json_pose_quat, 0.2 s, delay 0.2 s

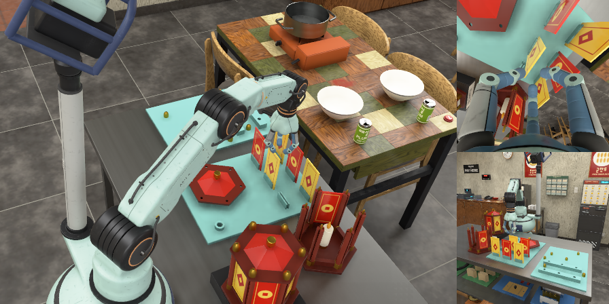R 608 227 1014, 0 -1 -100, 100 -3 0, 29, tips 0 -23 146, 19 11 146, -19 11 147. Base. Camera -242 -743 2186, 40 60 -69, 87 -49 8
{"arm": {"position": [0.608, 0.227, 1.014], "rotation": [0.004, 0.719, 0.695, -0.002], "gripper": 0.029, "thumb": [0.000, -0.023, 0.146], "index": [0.019, 0.011, 0.146], "middle": [-0.019, 0.011, 0.147]}, "base": [0.000, 0.000, 0.000]}

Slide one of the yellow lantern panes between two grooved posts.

{"arm": {"position": [0.606, 0.240, 1.002], "rotation": [0.004, 0.731, 0.682, -0.002], "index": [0.020, 0.012, 0.147]}}
